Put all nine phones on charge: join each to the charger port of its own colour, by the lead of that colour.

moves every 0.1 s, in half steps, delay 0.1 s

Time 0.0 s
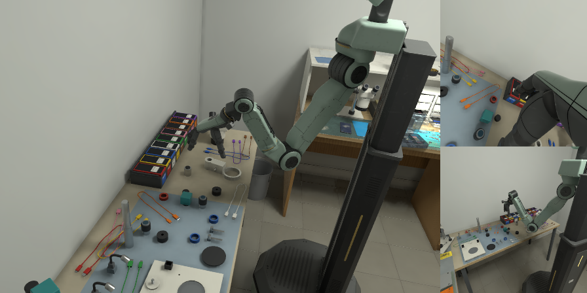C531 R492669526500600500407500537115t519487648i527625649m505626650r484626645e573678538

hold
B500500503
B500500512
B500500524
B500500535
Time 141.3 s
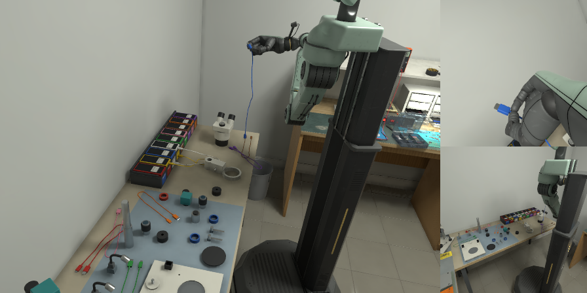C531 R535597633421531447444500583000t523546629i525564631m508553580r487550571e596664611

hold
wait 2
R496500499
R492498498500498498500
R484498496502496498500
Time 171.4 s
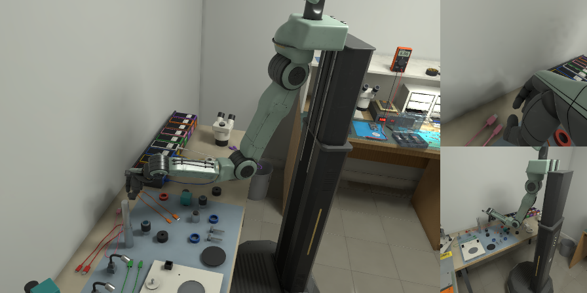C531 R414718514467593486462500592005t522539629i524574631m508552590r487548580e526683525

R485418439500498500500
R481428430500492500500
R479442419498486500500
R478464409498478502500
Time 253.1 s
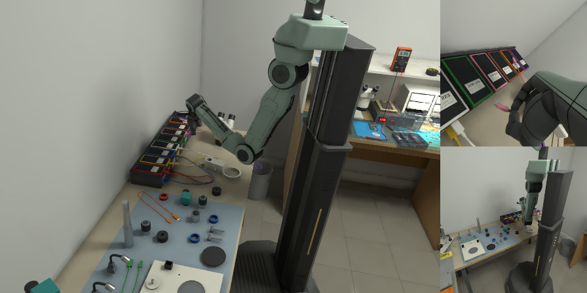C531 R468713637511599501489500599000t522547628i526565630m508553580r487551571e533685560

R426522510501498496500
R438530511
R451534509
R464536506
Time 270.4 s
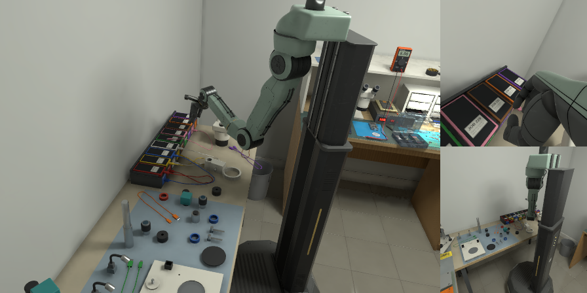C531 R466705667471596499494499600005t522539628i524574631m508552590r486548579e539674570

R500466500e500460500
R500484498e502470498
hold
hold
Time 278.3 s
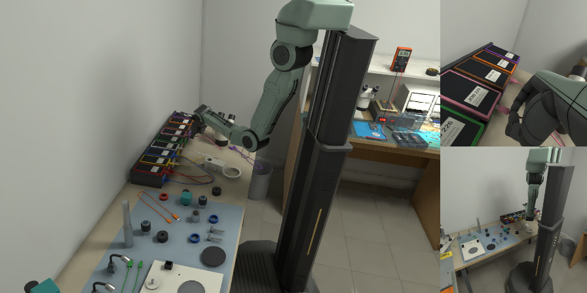C531 R470728656473596506522500598000t522545629i525563631m508554577r486551568e542671559

R485496503t501506497i501494496m500500499
R481496502t501507496i501493495
Rt502508496i502492495
Rt502509495i502490494
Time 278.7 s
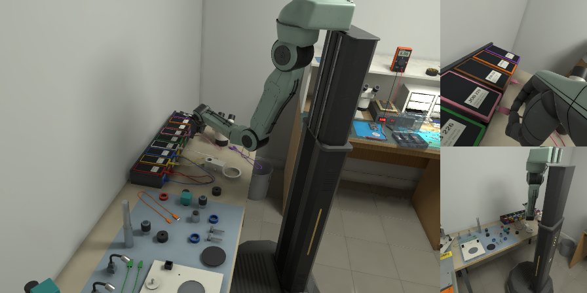C531 R470727656474596506522500597000t522546629i525564631m508554576r486552568e542671560

R481500502t502510495i502489494
Rt502511494i503488493
R481498502
hold
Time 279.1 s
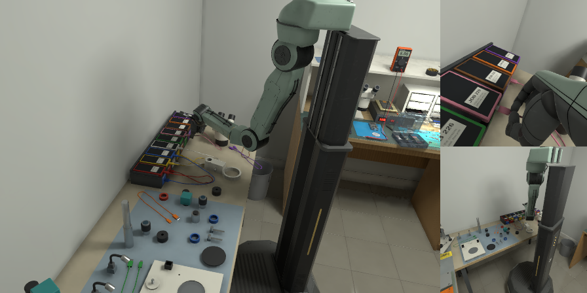C531 R470728656473596506523500597000t522546629i525564631m508554576r486552568e542671560

hold
hold
R477498503
R472496504
hold
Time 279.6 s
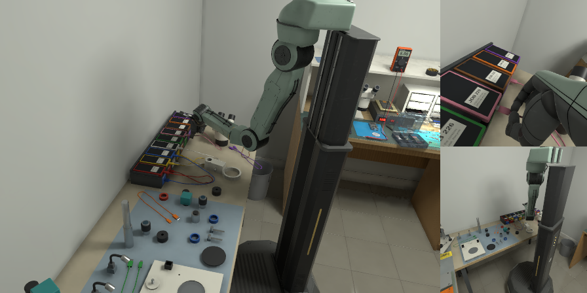C531 R470727656474596506523500597000t522546628i525564631m508554576r486552568e541671560

hold
hold
hold
hold
hold
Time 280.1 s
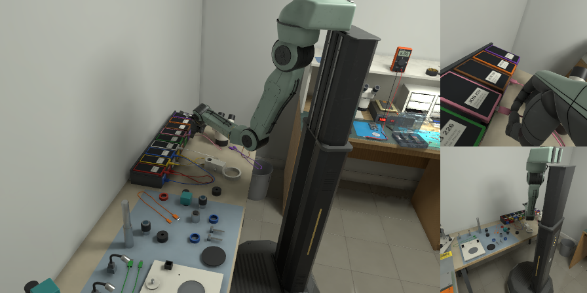C531 R470727656474596506523500597000t522546628i525564631m508554576r486552568e541671560

hold
hold
hold
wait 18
R469500503
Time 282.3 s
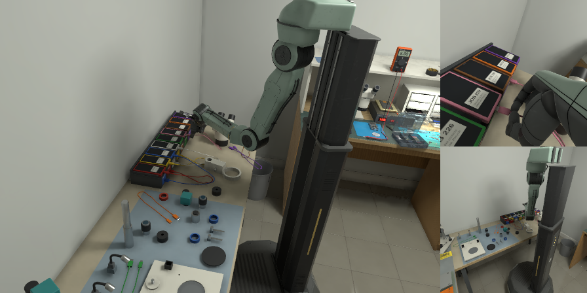C531 R470727656474596506523500597000t522546628i525564631m508554576r486552568e541671560

R465498502
hold
R464498504
hold
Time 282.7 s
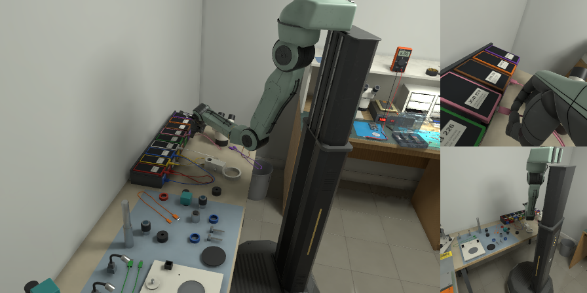C531 R470727656474596506523500597000t522546628i525564631m508554576r486552568e541671561

hold
R471500502
R479502501t502509496i502489494
R487502501t502508496i502490495
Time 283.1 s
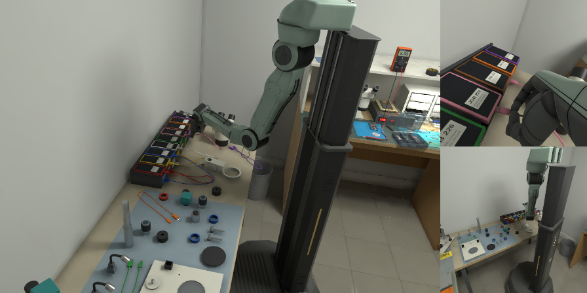C531 R470727656473596506523500597000t522546628i525564631m508554576r486552568e541671560

R494502499i502491495
R500502498t502507497
R507502497t501507497i502492496
R515502499
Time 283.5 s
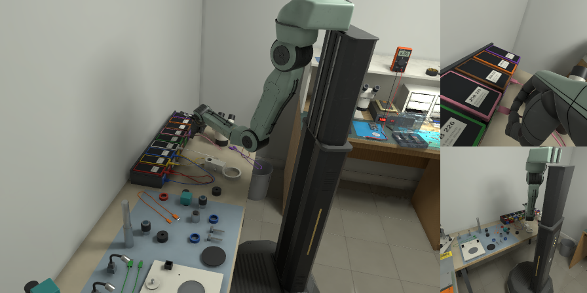C531 R470727655473596506522500598000t522546629i526563631m508554576r486552568e543671559

R519500498t500505498i500495497
R513500499t500503499i499496498m500500501
Ri500496498m500500502r500499502
R498500500t501503498i501497498m500499503
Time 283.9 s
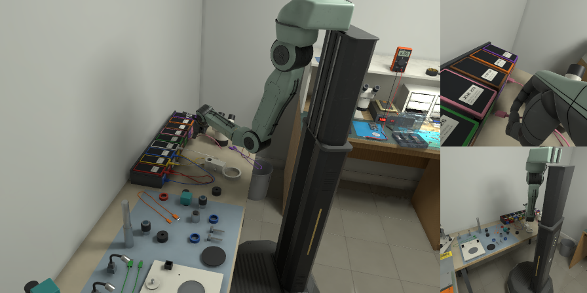C531 R473728655473596506522500598000t522547629i525562631m508554577r486551568e544672558

Rt501504498i501496498
R498500498m500500501
R498500498500502500500m500501499r500500499
R499504496500506500500t501501499i500500499m500500501r500500502
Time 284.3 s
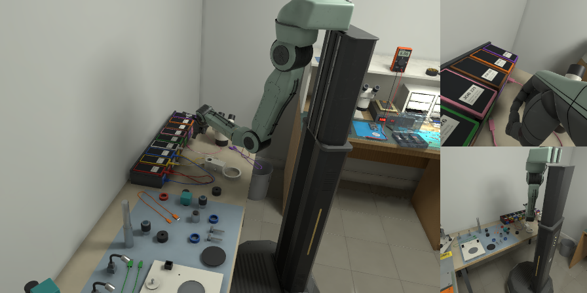C531 R473728655473596506523500597000t522547628i526561631m508553578r486551569e544672558

R498508491502512502500t500496500i499507500m500499507r500499506
R497514487502522502500t500492500i498512500m500498509r500500508
R496518483502528502500m500498506r500499507
R494520480501532504500m500499504r500499505
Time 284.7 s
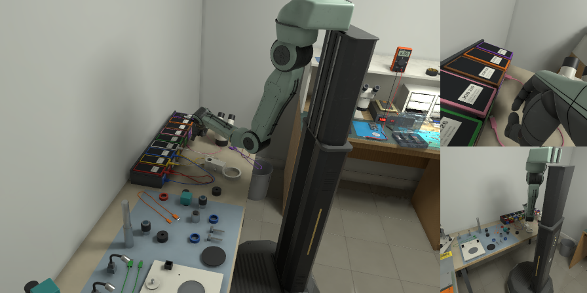C531 R472730653473596512537499593002t522540628i524572630m508551586r486550577e543672557

R495522478501534504500m500500503
R494520480503532505500i500501500m500501502r500499501
R494518482503528503500
R495514487502520502500
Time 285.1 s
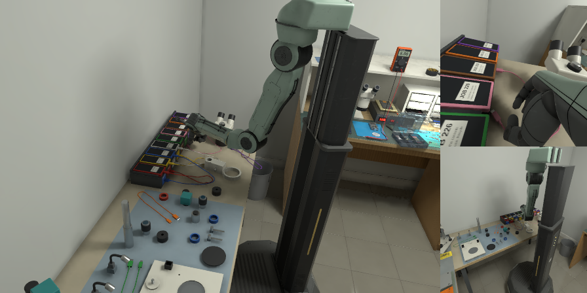C531 R471735649473594520558499581005t522539628i524574631m508552589r486548580e539671557

R498508491500514502500
R499504496
hold
hold
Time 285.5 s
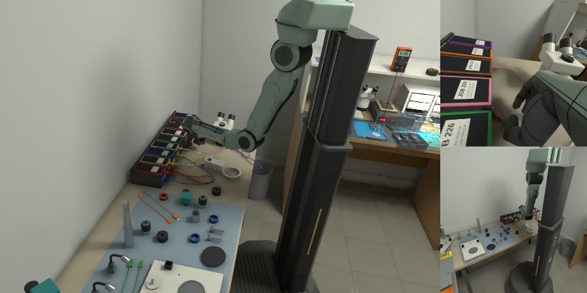C531 R471736648474594522563500577005t522539628i524574631m508552589r487548580e537670558

R492512506500502500500
R485524513500504500500
R485528513
R490528508
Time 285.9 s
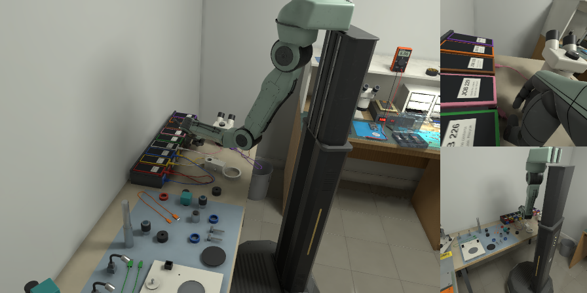C531 R468740650474594522565500576005t522539628i524574631m508552589r487548580e533669561

R496526501
R498520500
R500510500
hold
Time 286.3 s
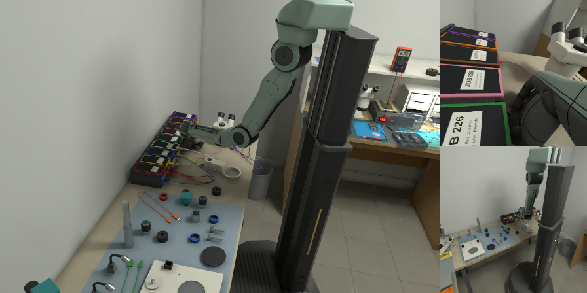C531 R468744650474594522565500576005t522539628i524574631m508552589r486548580e532668562

Rt500500501
hold
Rt500501501i500498500
Rt500504500i500495500
hold
Rt500504500i501495500
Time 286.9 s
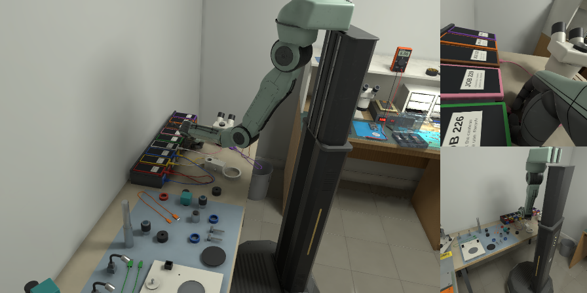C531 R468744650474594522565500576001t523541628i524571631m508552589r487548580e532668562

Ri501495500
Rt500503500i501495500
Ri500500499
Rt500504500i500500499
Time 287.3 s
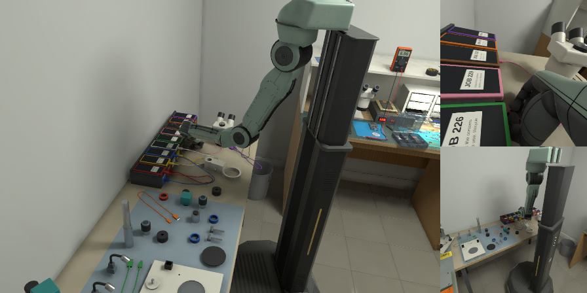C531 R468744650474594522565500576000t523543629i525567631m508552589r487548580e532668562

R500504500
Rt500504500
Rt500504500i500499500
Rt499504500
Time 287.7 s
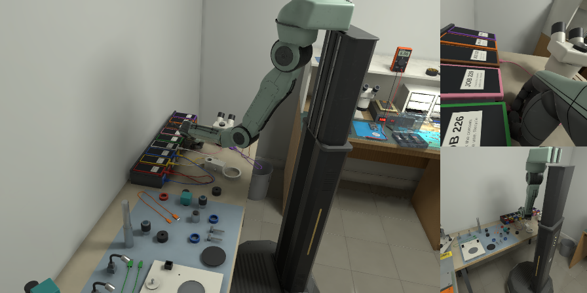C531 R468744650474594522565500576000t523547628i525568631m508552589r487548580e532668562

Rt499503500
Rt499503500
Rt500504500
hold
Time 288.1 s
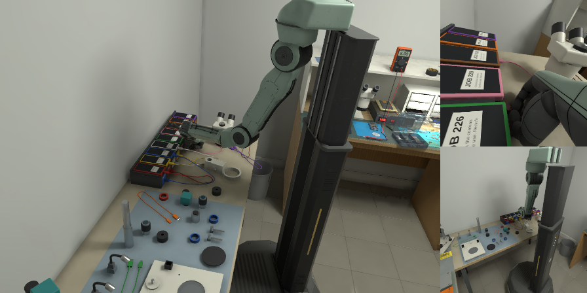C531 R468744650474594522565500576000t523549629i525568631m508552589r487548580e532668562

Rt500504500
Rt499500499i500498499
Rt500502498i501495498m500500499r500500498
R502502500t500504497i501493497m500500496r500500496
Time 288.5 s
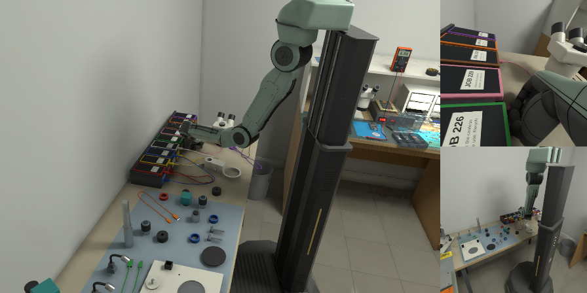C531 R468744650474594522565500576000t523549628i524568631m508552589r487548579e532668562

Rt500506497i501493497
Rm500500496r500500496
Rm500500496r500500497
Rm500500496r500500497
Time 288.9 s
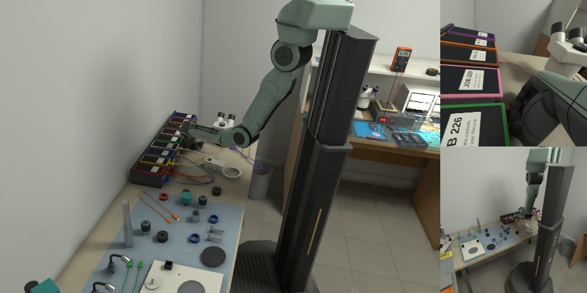C531 R468744650474594522565500576000t522549628i524568631m508552584r487548574e532668562

R498498500m500500496r500501497
R498488500m500500496r500501497
R500476500500498500500
R503470503498490500500t501505497m500501497r500501497
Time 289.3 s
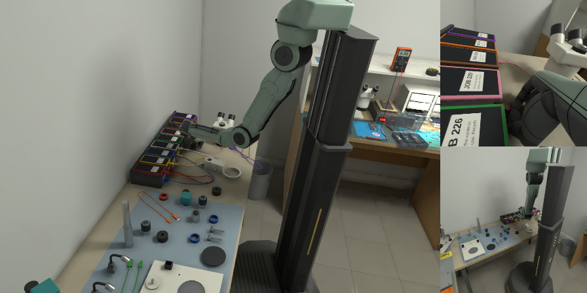C531 R468742650474594522564500577000t522550628i524568632m508552579r487549571e533668561

R507472504498480500500
R511476505498472498500
R516478504498468498500t501503498i501495497m500501499r500502499
R518476504498466500500t501502499i501497498m500501500r500501500
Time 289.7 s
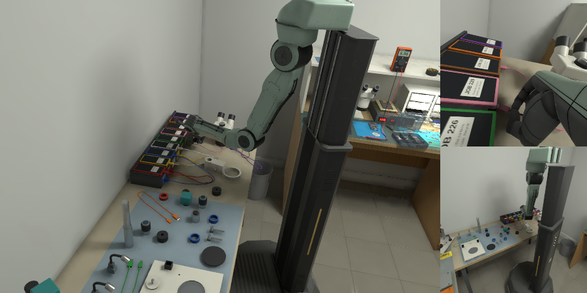C531 R470736651472595515548500588000t522549628i524567631m508553577r486551568e540671558

R516476504498466500500t500502499m500500502r500500502
R515476506498466498500m500499503
R517478506498466498500r500499502
R515476506498466498500t500503499m500500502
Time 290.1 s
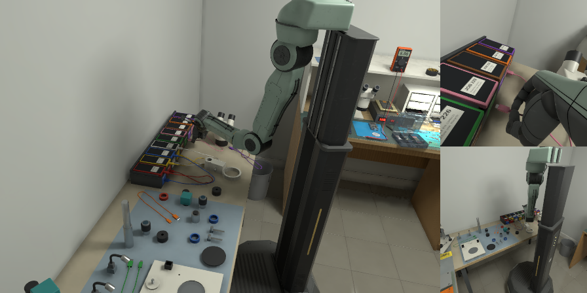C531 R474731651471595506524501597000t522549628i525567631m508553579r487551570e547673555

R516476504498466498500
R515476506498468500500i500497498
R511480505498470500500
R499490504498476498500m500500499
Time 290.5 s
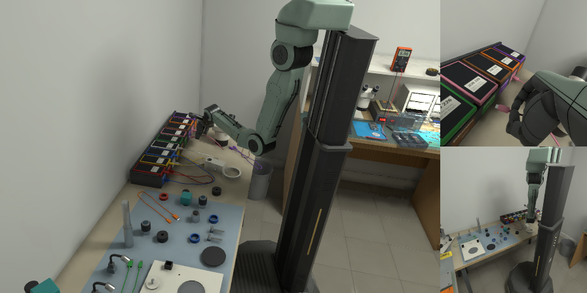C531 R477726652471596497499503600000t522549629i525567631m508553580r487550571e550673555

R488502506500484498500t501504498i501496498m500500498r500501499
R480510506500492500500t501503498
R479510503t500502499i500497499
R487506501m500500501r500499501
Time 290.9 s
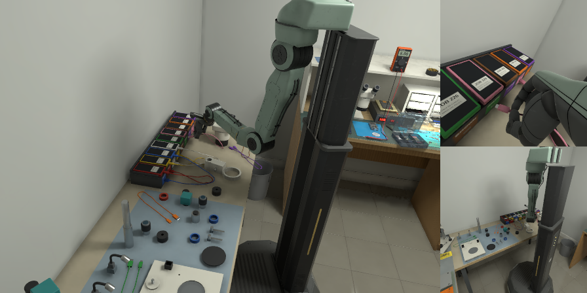C531 R474727653472596495491503600000t522549629i525567631m508553578r486551570e548673557

hold
R500500500m500500502
hold
hold
R500500500500506502500
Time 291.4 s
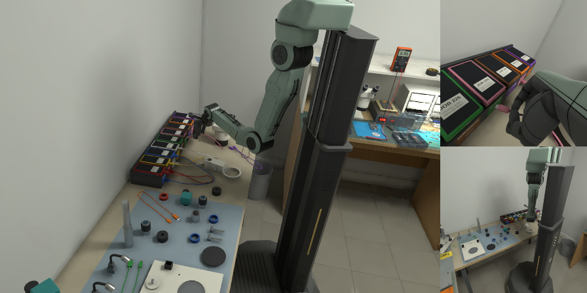C531 R473727653472596495491503600000t522549629i525567631m508553580r487550571e548672558

R500500502501514504500
R500500502503522507500
R502502502504526509500
R502502502504528509500
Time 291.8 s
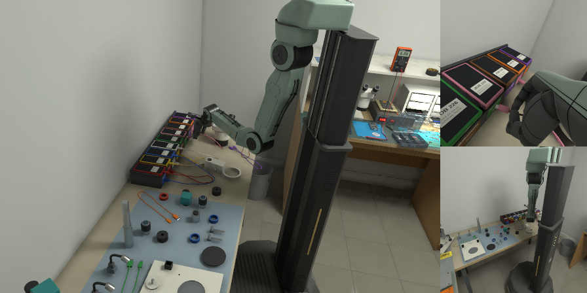C531 R473728654468595500504502600000t522549629i525567631m508553580r487550571e548673556

R500500502504528509500r500500501
R500500502502522509500
R500500502501514504500
R500500500502508502500
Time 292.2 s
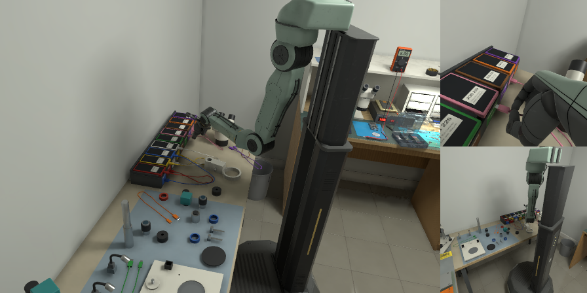C531 R472728654462592508522501598000t522549629i525567631m508553580r486550572e548673555

hold
hold
hold
R496500501500498500500
R493500503500496502500
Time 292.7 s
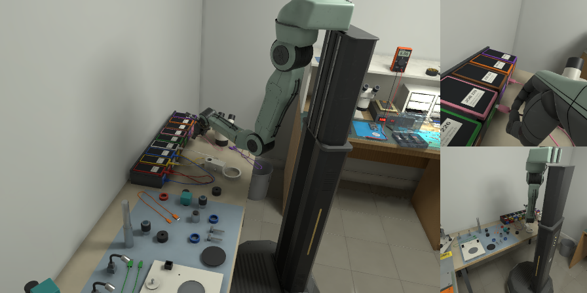C531 R472728654462592509524500597000t522549629i525567631m508553580r486550572e548673555

R491500502
R491500502
R491500502
R491500502
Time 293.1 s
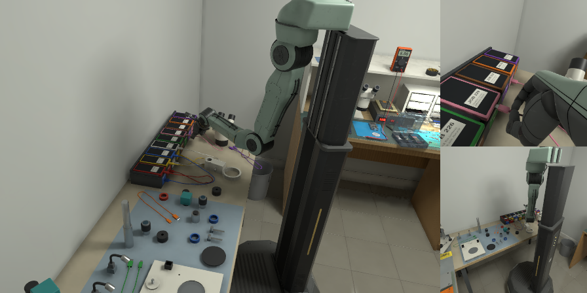C531 R470728655461592509523500597000t522549629i525567631m508553580r486550572e547673556

hold
Rt501503498i501497498
Rt501504498i501496498m500500499r500500499
Rt501505498m500500498r500501498
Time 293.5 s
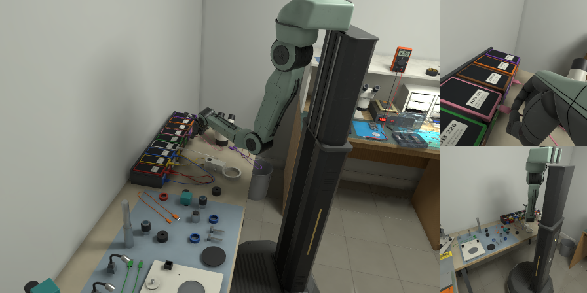C531 R470728655461592509523500597000t521549629i525567631m508553580r486550572e546672556

Ri501495497m500500497r500501497
R498500500t502507496i501493496
R494498501t502510494i502490494
R490498500t502511494i502489494m500501499
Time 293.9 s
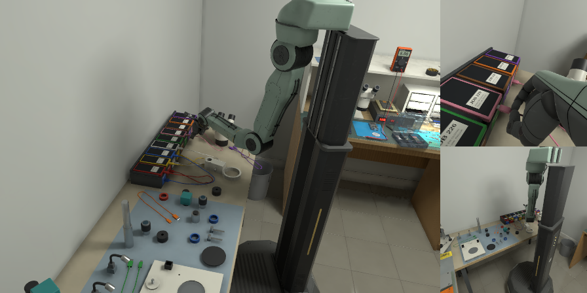C531 R470728655461592509523500597000t521549629i525567631m508553577r486551569e546672556

R485498501m500501499r500501499
R483498502
Rm500500499
hold
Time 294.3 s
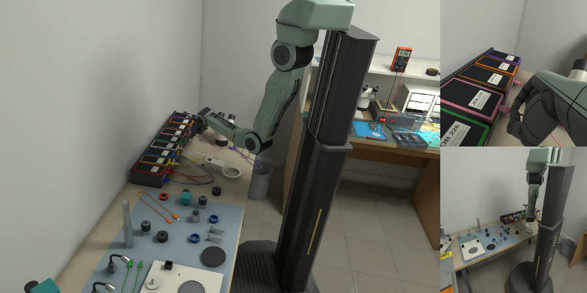C531 R468728655461592509523501597000t521550629i524567631m508554576r486552568e545672557

hold
hold
R494498501t502509495i502490494m500500501r500499501
R496500499t502501497i501497496m500499506r500498505
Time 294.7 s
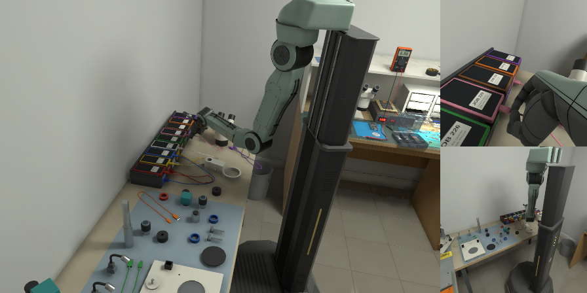C531 R468728655461592509523501597000t521550629i524567631m508554576r486552568e545672557

R498500500t501492500i500504499m499499510r500497509
R500500500t501489501i499507500m499501509r500500508
Rt500490501i499508501m500500508r500499507
R502498498i499506501m500499504
